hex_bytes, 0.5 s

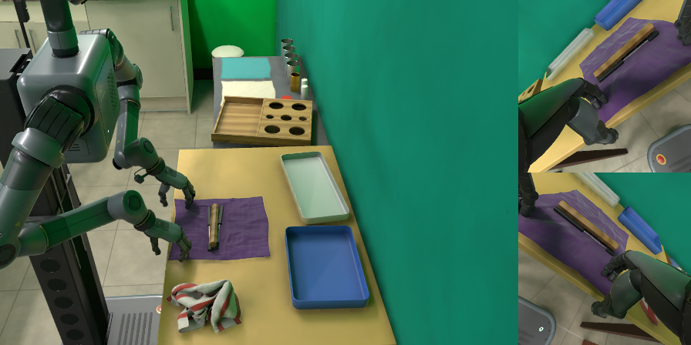R -255 1059 1022, -5 100 -1, 100 5 7, 56, tips 17 12 123, 27 84 125, 6 84 124, -16 81 121. L -267 1059 1239, -7 100 0, -100 -7 -7, 55, tips 17 -13 124, 27 -85 125, 6 -83 125, -16 -81 121. Base. Camera 1077, 0 60 80, 100 -1 0

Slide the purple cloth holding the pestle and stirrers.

7FD6EC82452F7EE8017618008008008037E97F98007DF8048008008007F8936838ADC7F67F77868008008008058207FF800810803800800800800800800
